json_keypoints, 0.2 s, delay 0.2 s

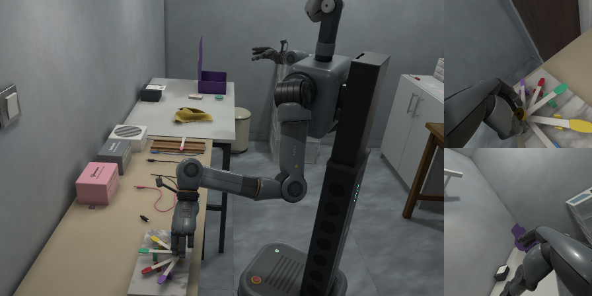R 506 -375 385, 88 40 -26, 43 -90 10, 96, tips 17 -13 122, 29 106 123, 6 107 125, -18 107 121. L 179 660 71, 1 0 -100, 53 -85 0, 30, tips 17 -24 124, 26 -71 125, 6 -69 125, -13 -40 66. Camera -317 1296 818, 45 -76 -46, -85 -53 5
{"right": {"points": [400.5, -422.8, 416.2, 481.0, -323.0, 379.9, 531.3, -426.9, 391.1], "thumb": [16.8, -12.7, 121.9], "index": [29.1, 106.0, 123.5], "middle": [5.6, 107.0, 124.6], "ring": [-18.0, 106.8, 121.1]}, "left": {"points": [178.2, 659.3, 191.1, 192.1, 638.8, 71.0, 165.6, 680.7, 71.1], "thumb": [17.3, -23.8, 123.8], "index": [25.7, -70.5, 124.5], "middle": [5.6, -69.1, 125.0], "ring": [-13.1, -40.4, 66.3]}}

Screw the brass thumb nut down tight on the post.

{"right": {"points": [400.3, -422.8, 416.2, 480.9, -323.0, 379.9, 531.2, -426.9, 391.1]}, "left": {"points": [177.8, 659.2, 190.5, 188.8, 642.3, 70.5, 168.0, 677.0, 70.5], "thumb": [17.3, -25.4, 123.8], "index": [25.5, -64.4, 124.5], "middle": [5.6, -65.2, 124.1], "ring": [-13.3, -40.7, 66.2]}}
